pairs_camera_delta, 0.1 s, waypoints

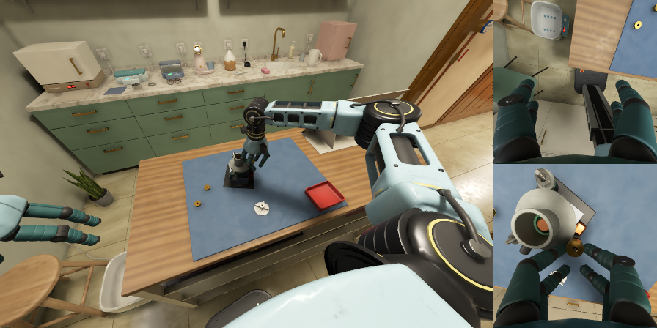R 33 -3 648, 0 69 73, 83 -40 38, 21, tips 18 -19 131, 19 19 131, -19 15 131, -19 -15 131. L -330 138 266, 0 69 73, 88 -34 33, 112, tips 19 66 131, 19 -66 131, -19 -66 131, -19 66 131. Base. Head -28 47. Camera 584, 0 -69 -73

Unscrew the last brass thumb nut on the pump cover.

R: position x=+0 y=+0 z=+0 rotation rx=+0.0 ry=-0.4 rz=-0.5 grip=-15 thumb thumb_x=+0 thumb_y=+3 thumb_z=-2 index index_x=+0 index_y=-5 index_z=-2 middle middle_x=+0 middle_y=-3 middle_z=-2 ring ring_x=+0 ring_y=+4 ring_z=-2 | L: position x=+0 y=+0 z=+0 | base forward=+0 left=+0 turn_left=+0.0 | head pan=+0.2 tilt=+0.0
